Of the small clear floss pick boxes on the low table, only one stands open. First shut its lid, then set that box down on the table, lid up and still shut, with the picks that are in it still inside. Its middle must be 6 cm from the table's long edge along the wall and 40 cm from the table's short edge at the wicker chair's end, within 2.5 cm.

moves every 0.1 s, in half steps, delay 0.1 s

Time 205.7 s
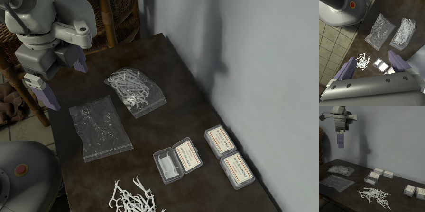C556 R450609334500600500537500593094e415474332

hold
R510508499500504497500
R525522497499510493497
R551542494497520489500
R572558493494530483495
R588570492493536479500
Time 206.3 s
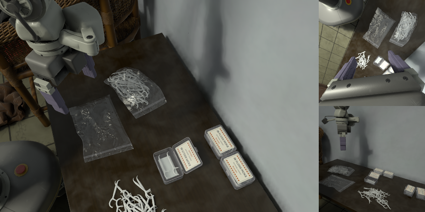C556 R458615333505600498546499589089e419479334

R596578489493540476500
R600580488494540475500
R602582486493540473496
R602582486493540473500
R599582489493540473500
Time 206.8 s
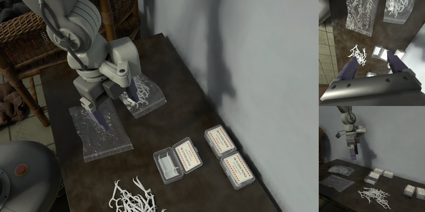C556 R479632330520597489570493571085e428500343

R600580488493542473500
R600580488493542473496
R599578486493540473500
R596576486493538473500
R585566489493534476500
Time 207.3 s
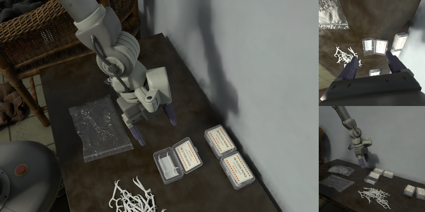C556 R500650327532592476586482547081e430531355

R569554493494528480500
R545536497497518486500
hold
R508506500
hold
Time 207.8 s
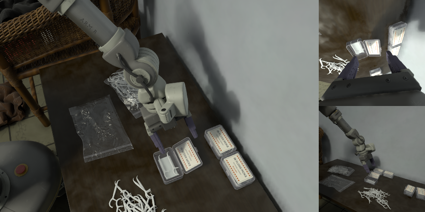C556 R510658326536588470590476536081e427549358

R500500500499500499500
hold
hold
R501502499
R507516496
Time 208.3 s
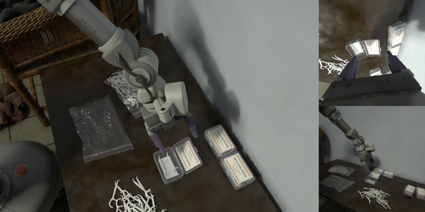C556 R510658326537588469590475536081e427549358

R514532489
R523550483
R527558479
R526556480
R520548483501500499497
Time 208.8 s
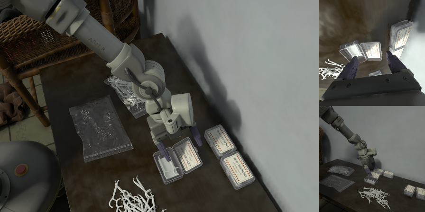C556 R514668322536588469590476536081e428562350

R516538487
R513528490501500499496
R509518494
hold
hold
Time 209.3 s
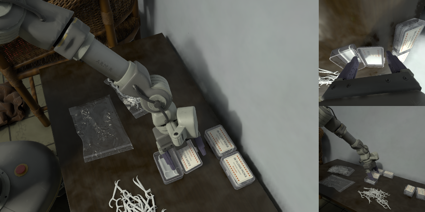C556 R517674321537588469590475536077e428570344

R499500499500500500497
hold
R500500500500500500497
hold
R500498500500500500497
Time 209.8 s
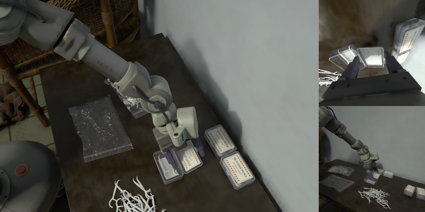C556 R517674321537588469590475536071e428570343

hold
R500498500500500500497
hold
hold
R499498499503500492500
R499494499506500483500
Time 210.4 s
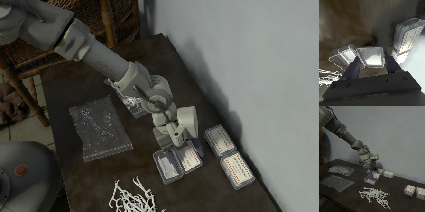C556 R517674321537588469590475536066e428570344

R497490497511500472500
R496488499514500466500
R492486494516500459500
R489486494517500458496
R489488497519500456509
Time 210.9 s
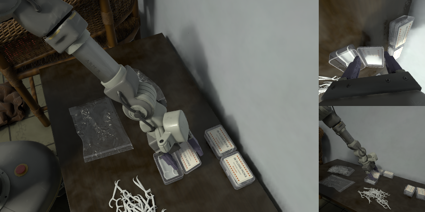C556 R516671320556579477581452533068e432557345

R490490499520500458500
R490492499520500458497
R489494497520500458496
R489494497520500458509
R487496496518498459500
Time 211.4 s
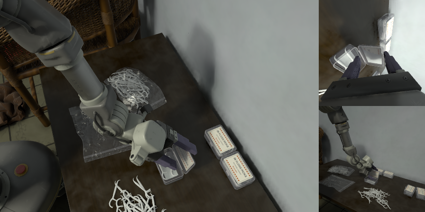C556 R513668319582556487558422523067e437556334

R480496491514498469500
R473498487509500483497e497516494
R472496486501500499497e500492506
R475496486496500510500
R483498491496500513497
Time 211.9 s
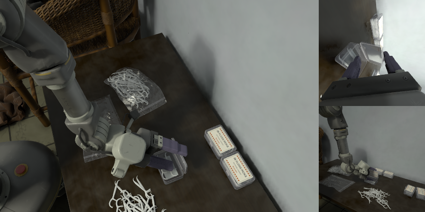C556 R508667317588546490548414519061e437558332

hold
R497500497499500504497
hold
R500498500500500500497
R500500500500500500497
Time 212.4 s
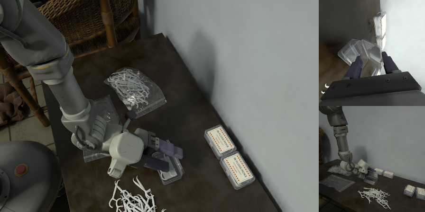C556 R507667317586550489551416520061e437556333

R500500500500500500497
hold
R500498500500500500497
hold
hold
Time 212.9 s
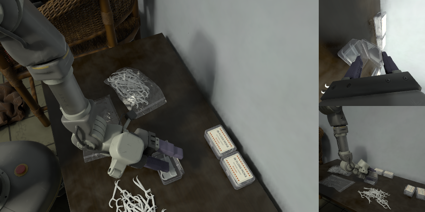C556 R507667317586550489551416520058e437556333

hold
R493498496496500510497
R484498493493500518500
R477496491487498530500
R472496489484498535500
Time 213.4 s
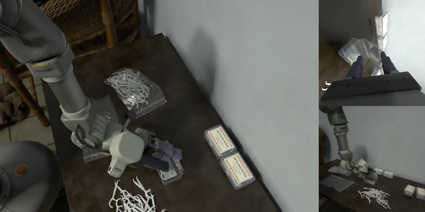C556 R506667316583555488556420522051e438551334

R470494487483498540500
R469492486483500542500
R470494487483500542500
R470494487483500542500
R472500489482500541500
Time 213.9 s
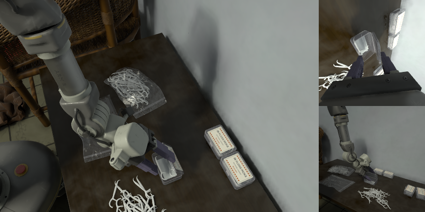C556 R499665313564575481576444532051e438541338

R476502490482500541500
R479508493481500544500
R482512493483500542500
R484512496483502540500
R487512496483502537500
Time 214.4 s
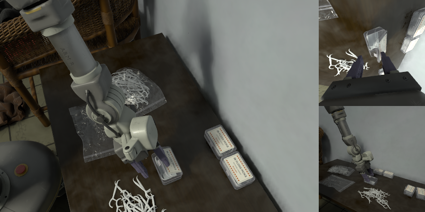C556 R494667311538588471589474538051e433544349

R490512499486500531500
R492512497489500525500
R494514497491500517500
R496516499494500511500
R496520499496500507500
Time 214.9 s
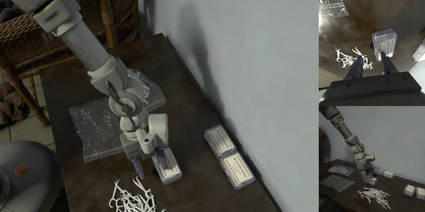C556 R493670311519591462592496538051e430553353

R496522499497500506500
hold
hold
hold
R497500497500500503527
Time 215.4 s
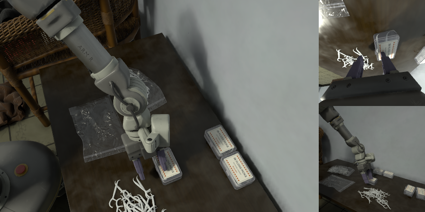C556 R492671311518590461592498538051e429555353

R499484499499500504500
R508480506494500503500
R523480514489500497500
R535488521482500493500
R541492524480500491500
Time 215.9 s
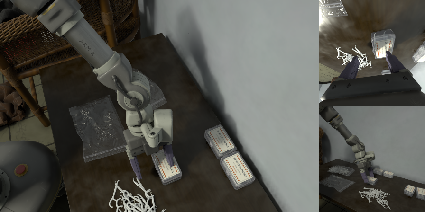C556 R495668312518588456592500538078e427556355

R538492524480500491500
R528494520484500493500
R517496514490500496500
hold
hold
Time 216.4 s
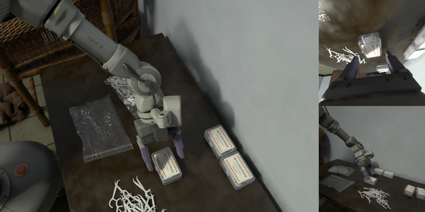C556 R501667316521582447593500538078e423565356

hold
R501516499
R500534500500500500496
R499546499
R499544499
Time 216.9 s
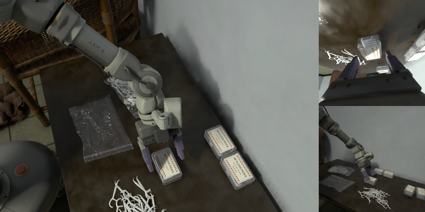C556 R501671316521582447593500538078e423570353

R500530500
R500514500501500499496
hold
R500498500500500500496
R500500500
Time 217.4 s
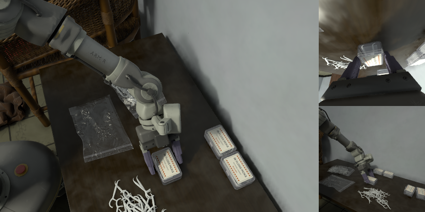C556 R501675316522582447593500538066e423573351

R500500500500500500496
hold
R500498500500500500496
hold
R500500500500500500496
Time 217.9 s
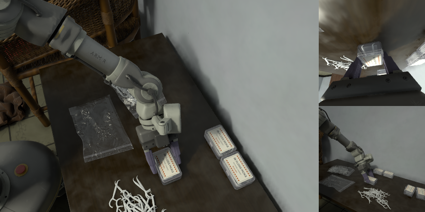C556 R501675316521582447592500538060e423573351

hold
R500496500500498500500
R500478500500494500500
R504454501500488500500
R507432507500478500500
R510422516500468500500
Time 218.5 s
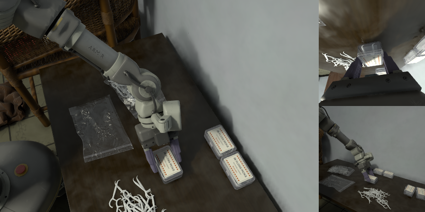C556 R502667317526582450589500546060e423566356

R514440528500460500500
R520466540499456499500
R525490545497454500500
R528496548500454500500
R528498551500454500500
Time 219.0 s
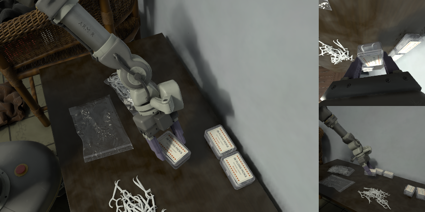C556 R507661325542582460569500573060e423555362

R528498551501454499500
R527500550501454499500
R527500550503454500500
R527500550501454501500
R527500552501454501500
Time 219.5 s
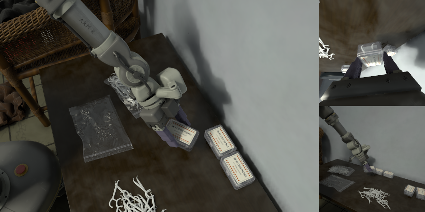C556 R512661335552582475543500590060e426550359

R524498552500454500500
R524500552501454499500
R524498552503454500500
R525498551501454501500
R522500551501454501500
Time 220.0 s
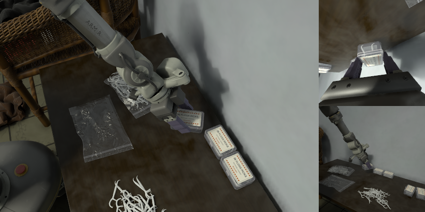C556 R518661347557582494510501600060e432547351

R524498552503452500500
R521500552503452500500
R522502551503454500500
R518520547501456501500
R515540535501462501500
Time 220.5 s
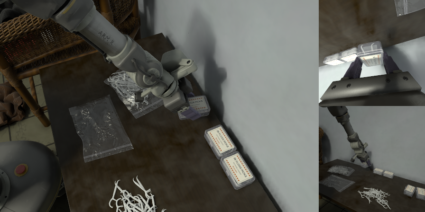C556 R523662358555582514475501597060e437549337

R508558520501470499500
R504562507501482499500
R500554500
R499542496
R497524497
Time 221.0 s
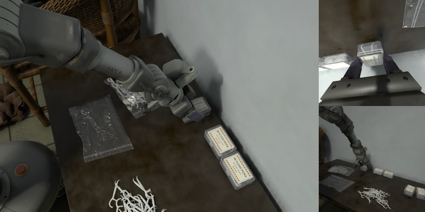C556 R524674361553582521462500593060e435567327

hold
hold
hold
R500502500500498500518
hold
hold
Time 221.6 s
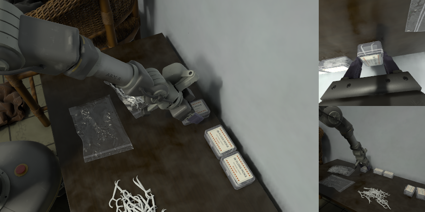C556 R524675361553582522461500592060e434569326

hold
hold
hold
R497490500
R493474499
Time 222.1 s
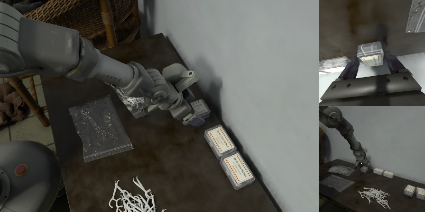C556 R524675361553582522461500592078e434569326

R487456496
R480444491
R473434487
R462428484
R451424479
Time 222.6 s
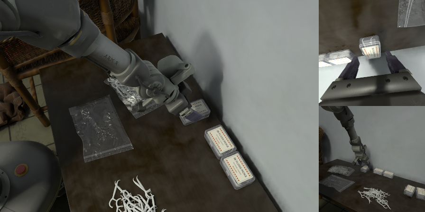C556 R518662359553582522461500592078e440548329

R443422474
R443426474
R452436480
R465454487
R482476493
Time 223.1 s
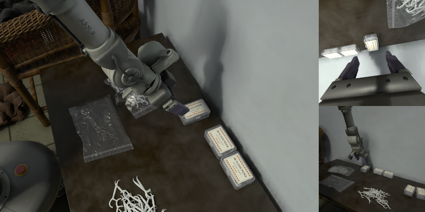C556 R509649354553582522461500592078e439526332

hold
hold
R500498500
hold
hold
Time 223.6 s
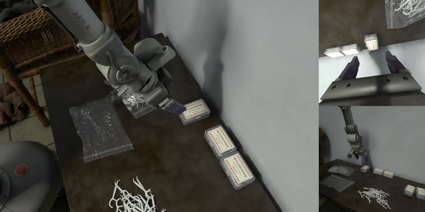C556 R508648354553582522461500592078e439524332

hold
hold
hold
hold
hold
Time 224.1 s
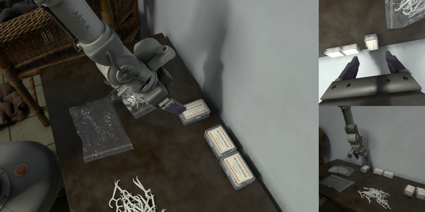C556 R508648354553582522461500592078e439524332

done
